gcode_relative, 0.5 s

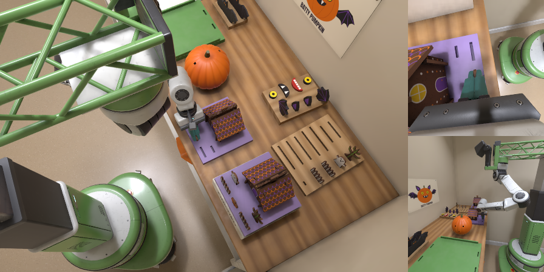R 477 54 40, 0 -42 -91, -100 -2 0, 5. Base. Camera 331 -334 1076, 16 33 -93, 90 -43 0

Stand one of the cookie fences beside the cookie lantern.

G91 G1 X0.0 Y0.0 Z0.0 A0.0 B0.0 C0.0 S14.7
